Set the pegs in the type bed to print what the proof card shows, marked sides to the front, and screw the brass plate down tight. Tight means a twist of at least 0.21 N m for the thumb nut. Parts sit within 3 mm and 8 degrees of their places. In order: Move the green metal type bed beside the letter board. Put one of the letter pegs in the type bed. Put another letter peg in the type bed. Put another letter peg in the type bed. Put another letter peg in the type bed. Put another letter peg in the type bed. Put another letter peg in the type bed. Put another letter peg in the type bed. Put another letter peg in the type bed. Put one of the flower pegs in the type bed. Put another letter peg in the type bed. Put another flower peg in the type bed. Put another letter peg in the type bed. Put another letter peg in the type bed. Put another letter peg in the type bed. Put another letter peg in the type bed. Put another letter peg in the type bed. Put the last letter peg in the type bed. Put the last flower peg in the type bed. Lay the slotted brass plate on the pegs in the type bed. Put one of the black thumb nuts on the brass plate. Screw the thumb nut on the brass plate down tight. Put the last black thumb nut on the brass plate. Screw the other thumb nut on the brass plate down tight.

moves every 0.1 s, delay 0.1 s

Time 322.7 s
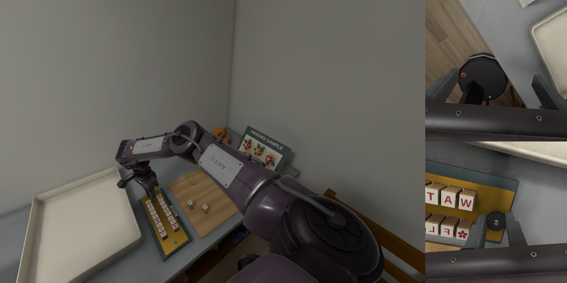C536 R429661367500600501426499567027e489560331 L382598242500600500501500600110e405508172

R502499499500551500500
R502499499500551500500
R502499499500551500500
R502499498500551501500
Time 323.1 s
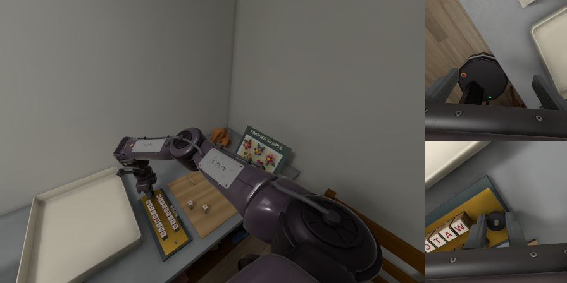C536 R429661367500600500504500600027e488566330 L383598242500600500501500600110e405508172

R503499498500550501500
R503499497500550501500
R502499497500551500500
R502499497500551500500
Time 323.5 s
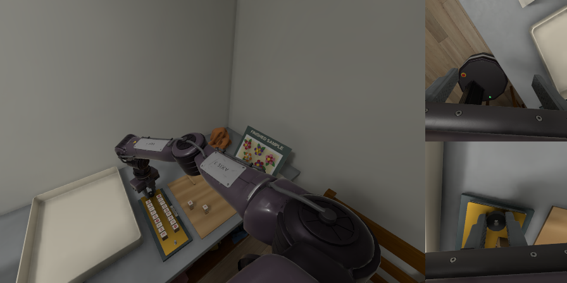C536 R429661367501600500573499569027e488569329 L383598242500600500501500600110e405508171

R502499497500551501500e496503497
R502499496500551501500
R502499496500551501500e497501498
R501499496500551501500e495500497
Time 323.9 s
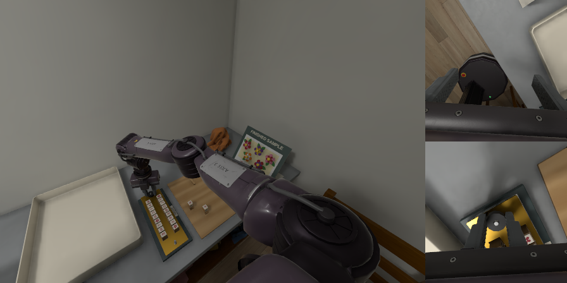C536 R429661368501600500600499497027e489570329 L383598242500600500501500600110e405508171

R501499496500550501500e495501497
R500500496500550501500e496501497
R500500496500551501500e496501497
R500500496501551501500e496504497
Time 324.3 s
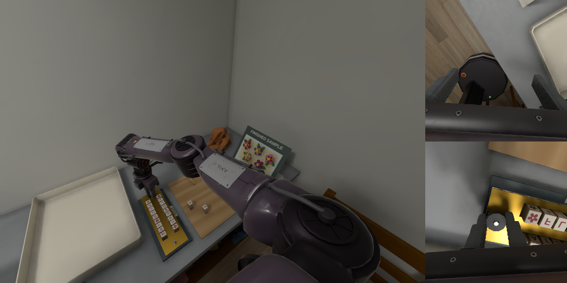C536 R429661368501600500570499428027e488569329 L382598242500600500501500600110e405508171

R499500497501551501500e497502496
R499500497500551501500
R499500497500548501500e496502496
R500500498500532501500
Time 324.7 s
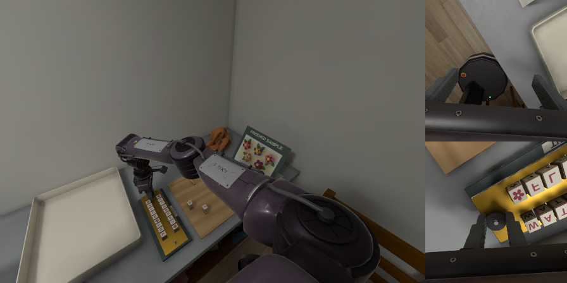C535 R429661368500600500504500400029e488570329 L382598242500600500501500600110e404508172

R501500498500512500494
hold
hold
hold
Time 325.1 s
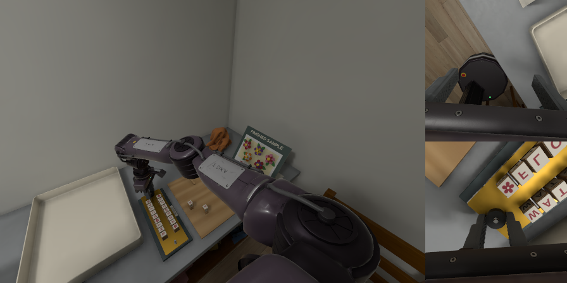C536 R428661368501600500493500400029e487569329 L382598242500600500501500600110e405508172

hold
hold
R503499498500501501510
R503499498500501501509
hold
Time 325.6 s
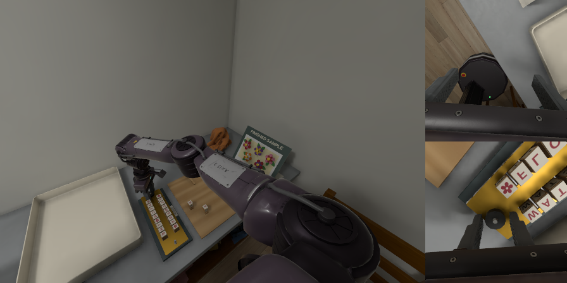C536 R429661367500600500493500400039e489569330 L382598242500600500501500600110e405508172

R502499498
R502495498
R502489498
R506480501500499500504e504486505
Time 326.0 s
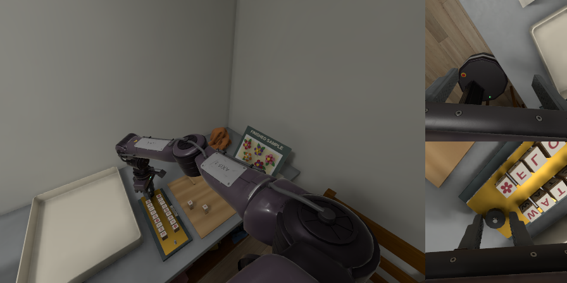C536 R429659367500600500492500400038e490568330 L383598242500600500501500600110e405508172

R512471504500497500500e513477511
R524472510500495500500e522474517
R537484516500492500500e531481519
R547494523500489500500e536489519
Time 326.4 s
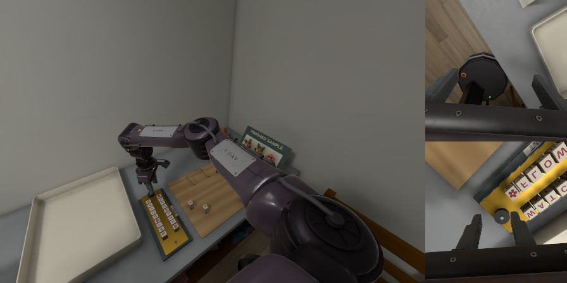C535 R438650372500600501500501400042e501558339 L383598242500600500501500600110e405508172

R552499526499488500500e537493515
R554500527499488499500
R554499527500487500500
R554499527500487500500
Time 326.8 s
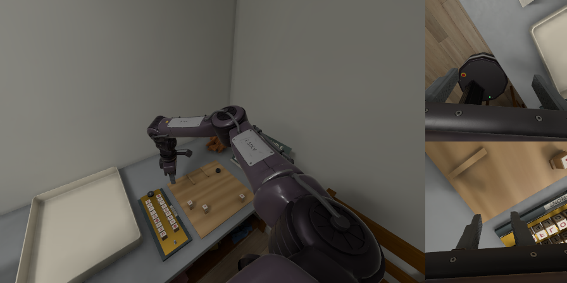C536 R461649383500600500519500402042e520555344 L382598242500600500501500600110e405508171

R554499527500487500500
R554499527500487500500
R554499527500487500500
R554499527501488500500
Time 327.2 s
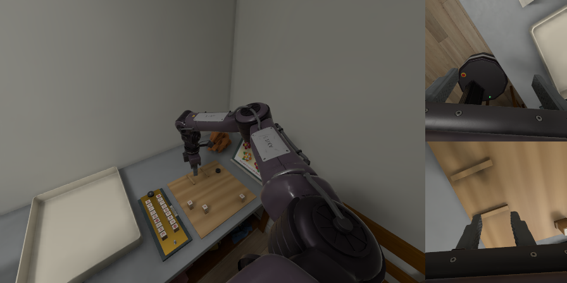C536 R481649394500600500536500407042e531554346 L382598242500600500501500600110e404508171

R552500527501488500500
R548503524500488499500
R540507520500490499500
R528509514500493500500
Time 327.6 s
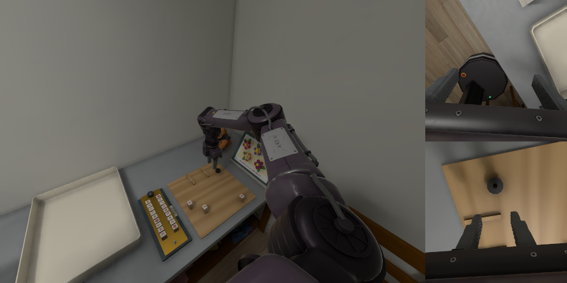C536 R503650406500600500552500415042e539554346 L382598242500600500501500600110e404508172

R516507507501496500500
R507504502
hold
R501499498500500500500
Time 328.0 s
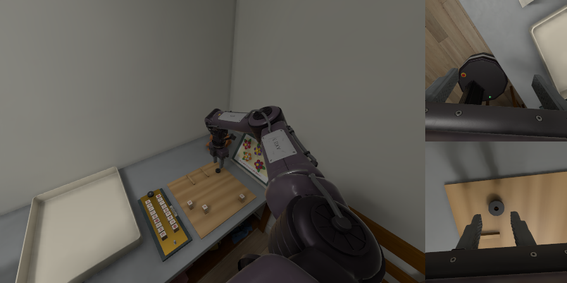C536 R509653409500600500557500418042e541556346 L382598242500600500501500600110e404508172

hold
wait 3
R498498497
hold
hold
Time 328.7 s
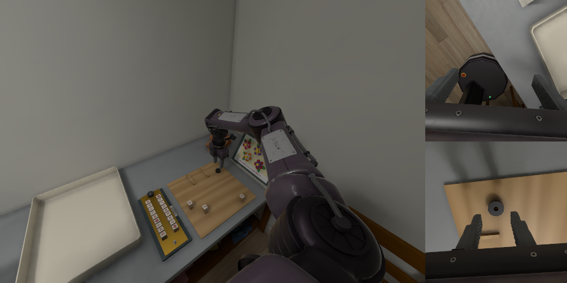C536 R509653408500600500557500418042e540556345 L382598242500600500501500600110e404508172

hold
R501501499500503500500
R501504499500506500500
R501508499500508500500
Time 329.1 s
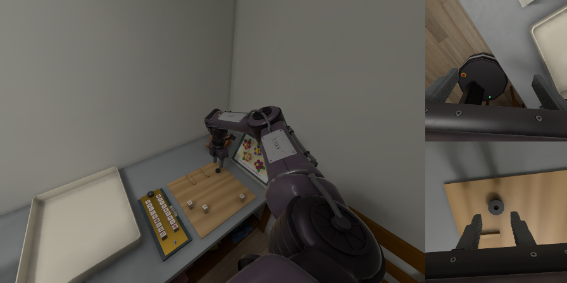C536 R509654409500600500555500417042e540557346 L382598242500600500501500600110e404508172

R500511499500509500500
R501514498500507500500
R501515498501505500500
R501514499
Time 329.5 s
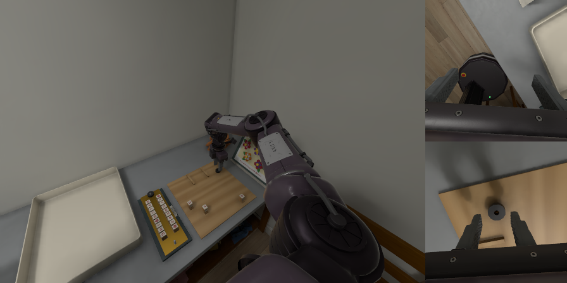C536 R509659409500600499545500411042e538560346 L382598242500600500501500600110e404508172

R501512498
R500508498500500500500
R499503498
R500500498
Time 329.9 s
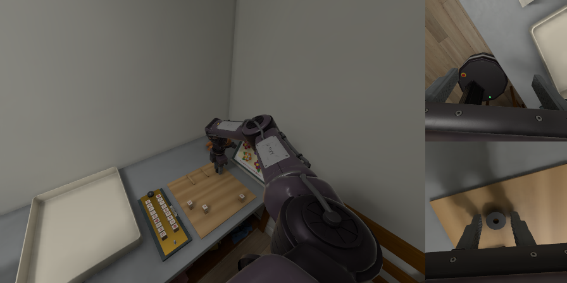C536 R509665409500600500543500410042e537563346 L382598242500600500501500600110e404508171

hold
R501499498500500500460
R501499498500500500460
R501499498500500500460
R500499498500500500465
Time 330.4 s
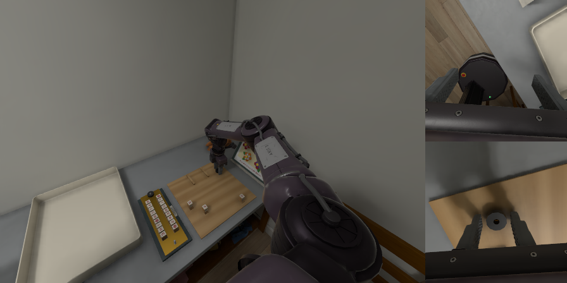C536 R509665409500600500543500410029e537564346 L382598242500600500501500600110e404508172

hold
hold
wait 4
R501493498
R501485498
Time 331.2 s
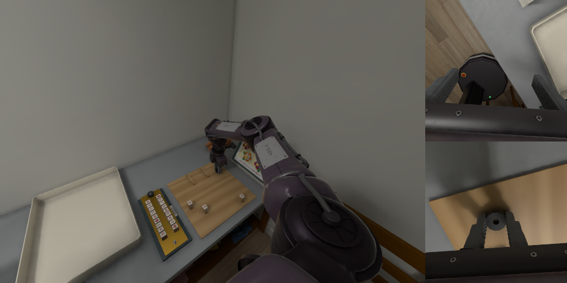C536 R509665409500600500543500410028e537563346 L382598242500600500501500600110e404508172

R500470498500499500500
R499460496500497500500
R496464489500491500500
R493476481500482500500
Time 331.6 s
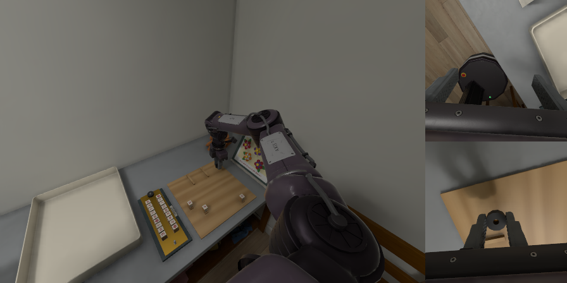C536 R509652408500600500547500411028e543556345 L382598242500600500501500600110e404508171

R489488473500472500500
R486496467500465500500
R484499462500460500500
R483499460500458500500
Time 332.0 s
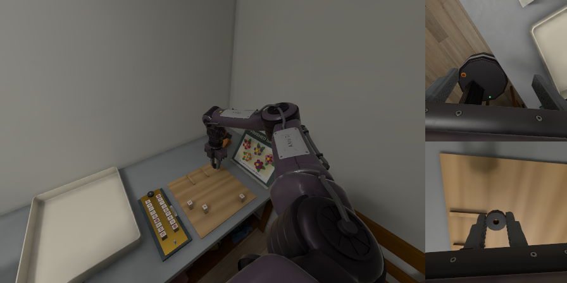C536 R503648396500600500581500441028e551552344 L382598242500600500501500600110e404508172

R483499460500458500500
R483499460500458500500e501493499
R483499460499458500500
R482498461499458500500
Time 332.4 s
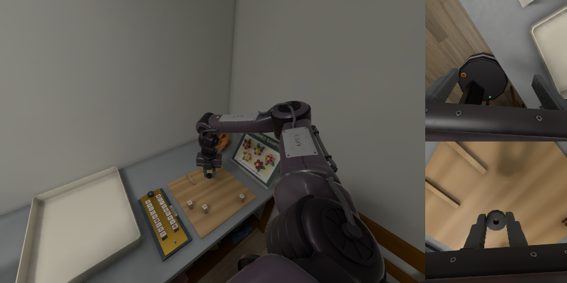C536 R496648379500600501600500502028e554550343 L382598242500600500501500600110e404508172

R483499461500457500500
R483499460500457500500
R483499460500458500500
R483499461500458500500e485492502
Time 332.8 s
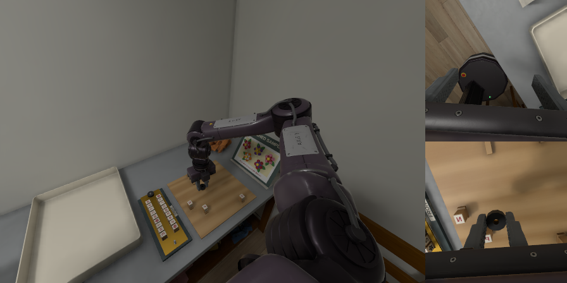C536 R489648364500600500583500556028e553549343 L382598242500600500501500600110e404508172

R483499461500458500500e482493503
R483499461499458500500e482499503
R483500460499458500500e480500503
R483500460500458500500e479500503
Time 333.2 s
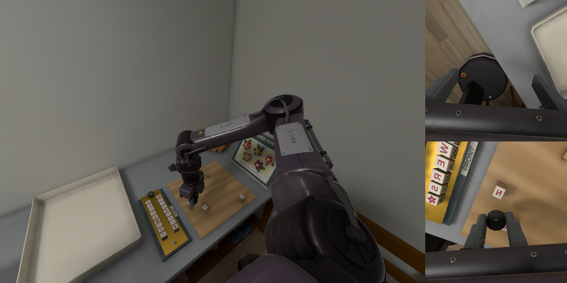C535 R481648348500600500532500595028e548547344 L382598242500600500501500600110e404508172

R483498461500458500500e474495502
R484500461500458500500e472493501
R483501462500458500500
R484503463499459500500
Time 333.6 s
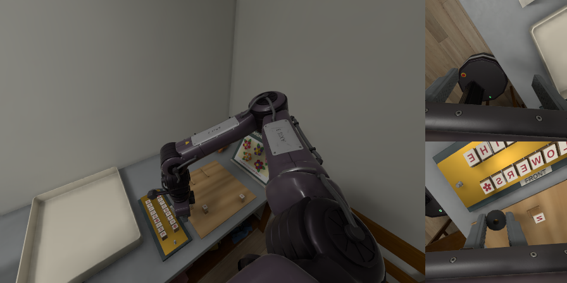C536 R472648329500600501461499592028e534545345 L382598242500600500501500600110e404508172

R487509468499466500500
R490514475500473500500
R494513484500483500500
R497508492500492500500
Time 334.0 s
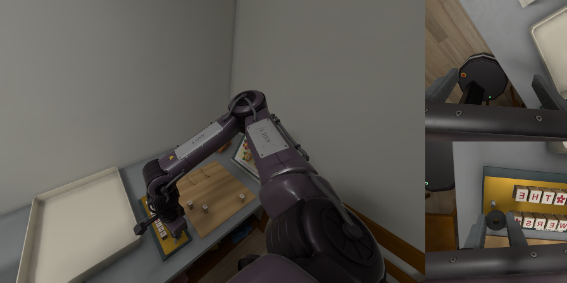C535 R466653316501600500422500563028e522546344 L382598242500600500501500600110e404508172

hold
hold
R501499500500500501500
hold
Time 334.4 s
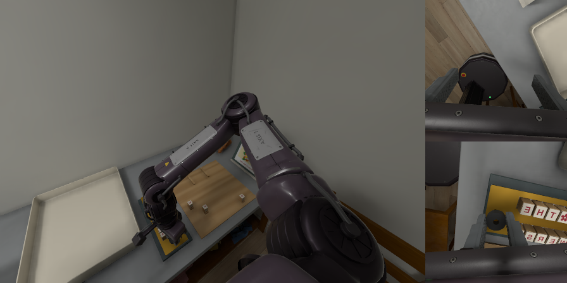C536 R466654315501600500420500560028e521546344 L382598242500600500501500600110e404508172

hold
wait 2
R501499501
R501500501
R502500501
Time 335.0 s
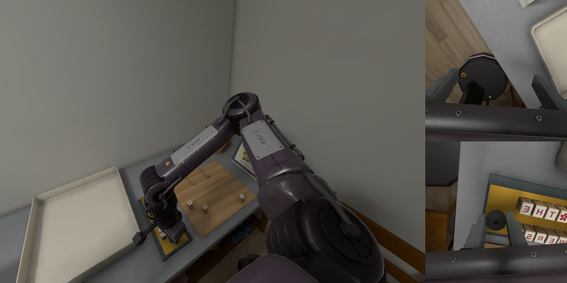C535 R466654316500600500420500560028e522546344 L382598242500600500501500600110e404508172

hold
hold
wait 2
R501501499
hold
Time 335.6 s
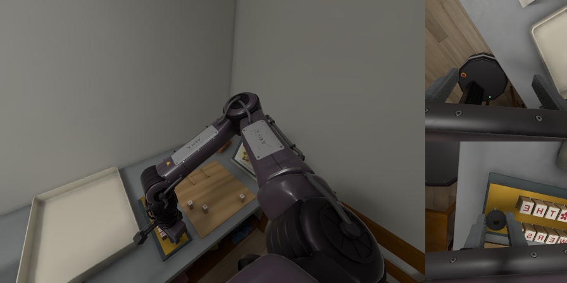C535 R466655316500600500420500560028e522547344 L382598242500600500501500600110e404508172

R502502499
R502502499e501506501
R501503499e500509501
R501503499e500509501
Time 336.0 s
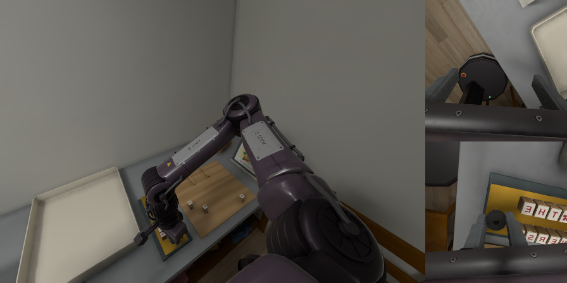C535 R466656316500600500420500560028e523549345 L382598242500600500501500600110e404508172

R501503499e500505501
R501504499
R501504500
R501504500
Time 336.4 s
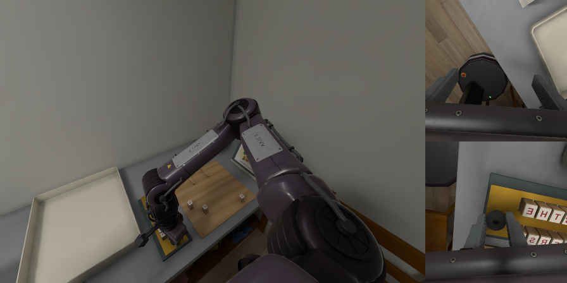C535 R466658316500600500420500560028e523551345 L382598242500600500501500600110e404508172

R501504499
R501504499
R501504499
R501503499
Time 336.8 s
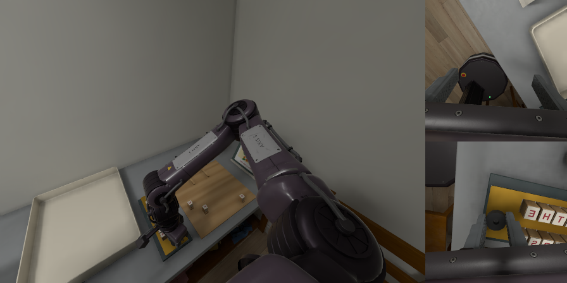C536 R466660315500600500420500560028e522552345 L382598242500600500501500600110e404508172

hold
hold
R501500499500522500500
R501500499500544500500
R501500499500552500500
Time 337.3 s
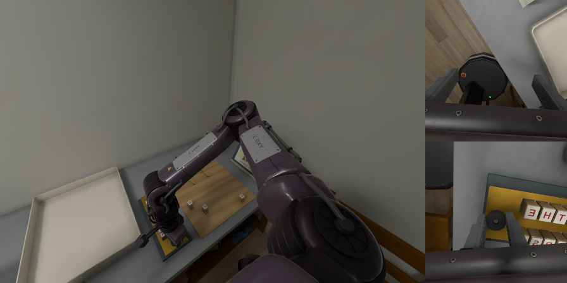C536 R466660316500600500436500576028e523554345 L382598242500600500501500600110e404508172

R501500499500553500500e502508501 Le499500504
R501500499500553501500
R501500499500552501500
R501500499500552500500
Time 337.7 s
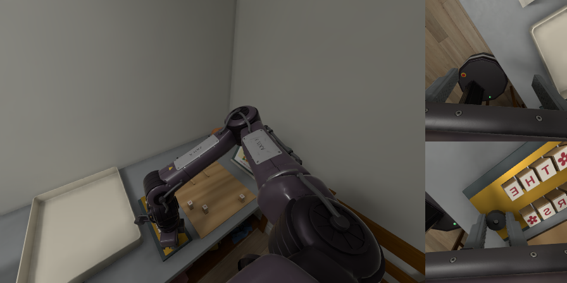C536 R466660316500600500510500600027e525558346 L382598242500600500501500600110e404508172

R501500499500553500500e500507500
R501500499500553500500
R500500498500552500500
R500500498500552501500
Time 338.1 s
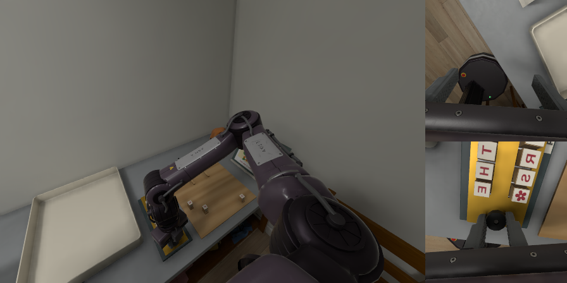C536 R466660316500600500572500570027e526560346 L382598242500600500501500600110e404508172

R500500498500552501500e501505500
R500501498500552501500
R500501498500553501500
R500501498500553501500
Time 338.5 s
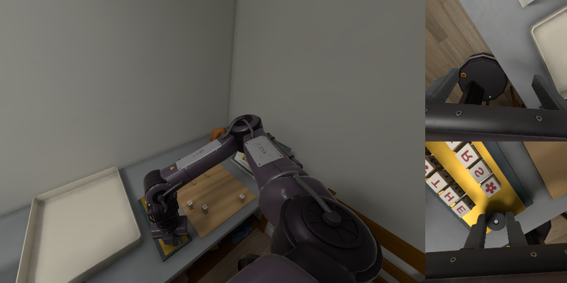C536 R466660316500600500599500488027e527564346 L382598242500600500501500600110e404508172

R500501498500552501500
R500501498500552501500e498498500
R500501498500552501500
R500501498500552501500e500501500
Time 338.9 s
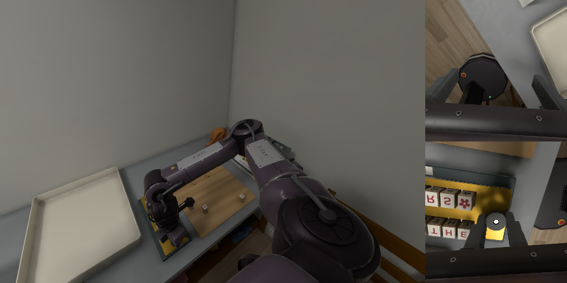C536 R466660316501600500561500421027e527565346 L382598242500600500501500600110e404508172

R500501499500553501500
R500501499500553501500e497499499
R500501499501552500500
R500501499501552500500e498502500
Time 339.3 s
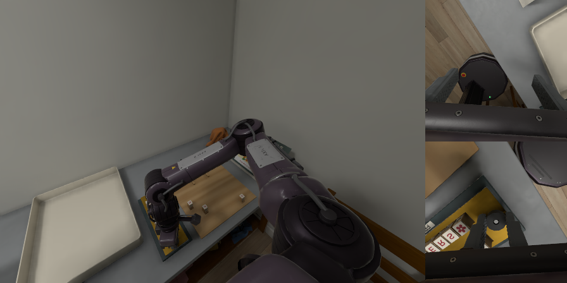C535 R466660316500600500486500401027e528565346 L382598242500600500501500600110e404508172

R500501499500549500510
R500501499500530500507
R500501499501511501500
hold
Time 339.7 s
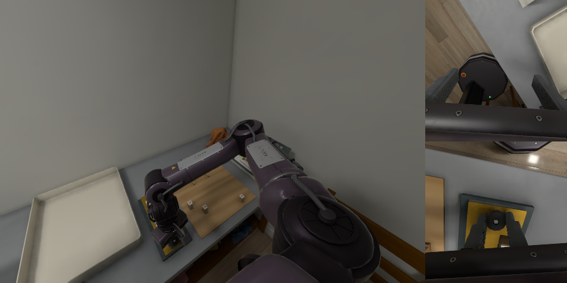C535 R466660316500600500435500424027e528566346 L382598242500600500501500600110e404508172

hold
R500499499500499500500
hold
hold
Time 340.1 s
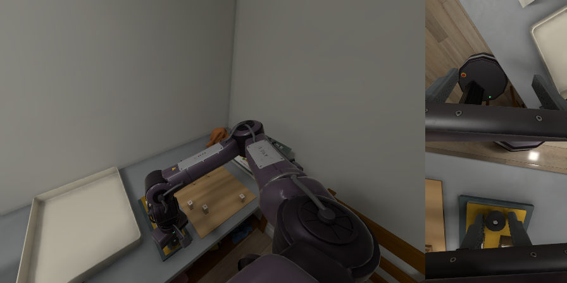C536 R466661315500600500435500424034e528567345 L382598242500600500501500600110e404508172

hold
R501500500500478500500
R501500500500456500500e496494500
R500499500500448500500
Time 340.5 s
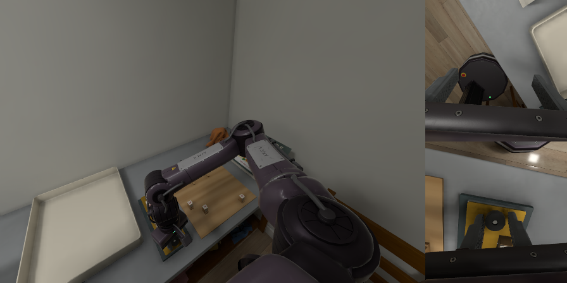C535 R466661315500600500445500416034e528566346 L382598242500600500501500600110e404508172

R501499499500447500500
R501499499500447500500e495491500
R501499500500448500500
R501499500500448500500
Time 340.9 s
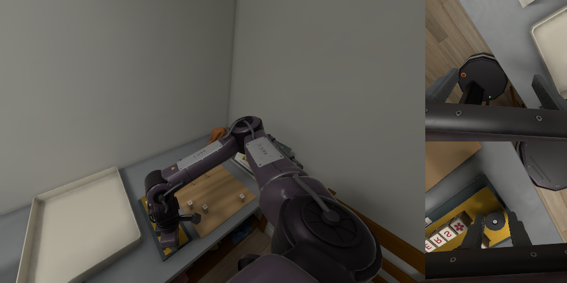C536 R466660315500600500522500402034e527563346 L382598242500600500501500600110e404508172

R501500500500447500500
R501500500501447500500e493491499
R501499500501448500500
R500499499500448500500
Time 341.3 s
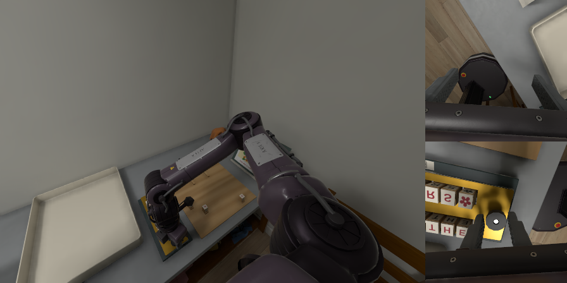C536 R466660316500600500590500456034e525558346 L382598242500600500501500600110e404508172

R501499499500447500500
R501499500500447500500e494490499
R501499500500448500500
R501500499500448500500
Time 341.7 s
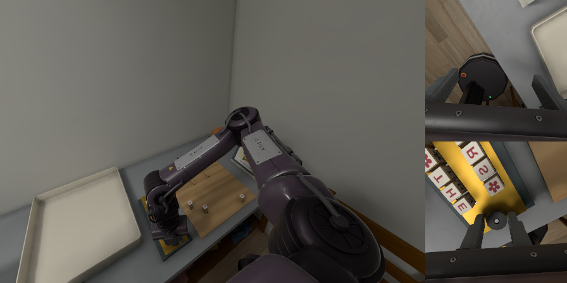C536 R466661316500600500594500534034e523555345 L382598242500600500501500600110e404508172

R501500499500447500500
R501499499500447500500e493489498
R500499500500447500500
R501499500500447500500e500501500
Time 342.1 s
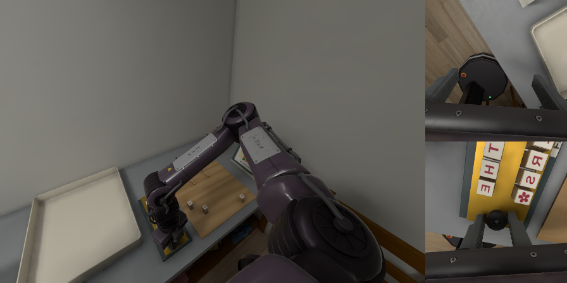C536 R466661315500600500541500591034e521551345 L382598242500600500501500600110e404508172

R501499499500448500500
R502500499500448500500e499501500
R501499500500447500500e499501500
R501499500500448500500
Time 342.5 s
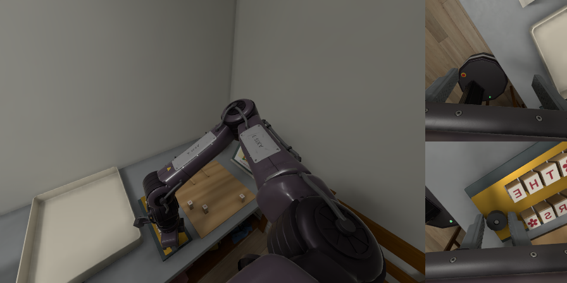C536 R466660315500600500473500596034e521551345 L382598242500600500501500600110e404508172

R500499499500448500500e497500499
R500500499500447500500e499502500
R501500499500447500500
R501499500500448500500
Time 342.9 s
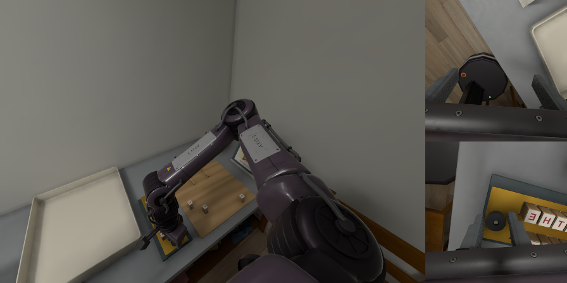C536 R466660315500600500412500547034e522551345 L382598242500600500501500600110e404508172

R501499500500451500500
R501499500500469500500
hold
hold
